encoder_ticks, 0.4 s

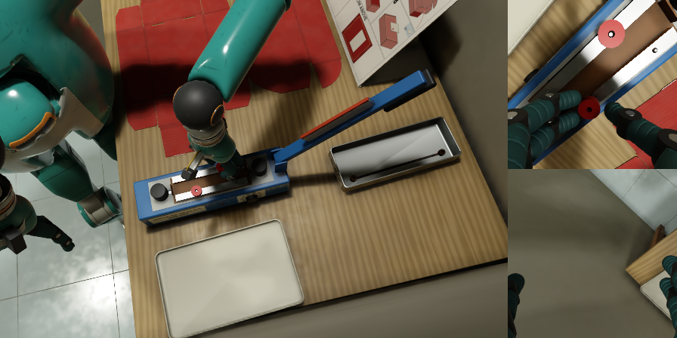R joints 120 41 -83 110 101 -106 -18, 391 -91 283, 20 -43 -88, -27 84 -48, 126, tips 0 -75 146, 12 74 147, -12 74 147. L joints 70 78 -65 128 -95 81 -91, 357 251 103, 1 -1 -100, -92 -39 -1, 22, tips 0 20 145, 12 -19 146, -12 -20 146. Torso joints 475. Base. Camera 643 172 829, -30 17 -94, 58 81 -5
3417,2513,1099,3301,3197,837,1847,126,0,-75,146,12,74,147,-12,74,147,2850,2938,1305,3508,964,2972,1017,22,0,20,145,12,-19,146,-12,-20,146,475,0,0,2048

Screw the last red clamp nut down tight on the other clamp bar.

3417,2513,1100,3301,3197,837,1847,126,0,-75,146,12,74,147,-12,74,147,2844,2931,1314,3506,962,2982,1592,25,0,22,145,12,-21,146,-12,-19,147,475,0,0,2048
